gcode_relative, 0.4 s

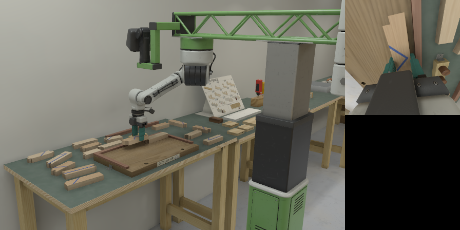R 718 -1 75, 0 0 -100, 100 2 0, 41. Base. Camera -621 1156 677, 66 -70 -26, -73 -69 1

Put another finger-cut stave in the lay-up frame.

G91 G1 X-0.5 Y-1.7 Z-7.3 A0.0 B0.0 C0.0 S30.9
